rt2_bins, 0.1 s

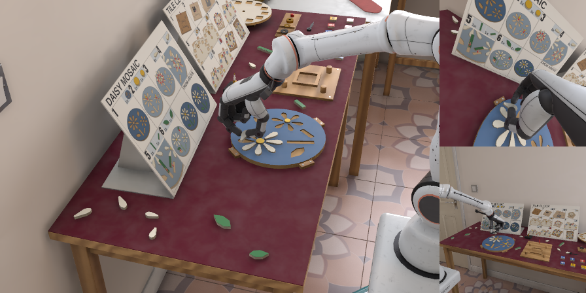R 565 -167 45, -7 2 -100, 98 -19 -7, 2, tips 24 47 155, 26 80 158, 9 62 97, -14 58 87, -31 57 78. Base. Camera 215 1032 969, 26 -75 -61, -95 -31 -3

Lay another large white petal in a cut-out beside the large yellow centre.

0 123 116 127 128 126 139 255 128 128 128 128 128 128 128 128 128 128 128 128 128 128 128 128 128 128
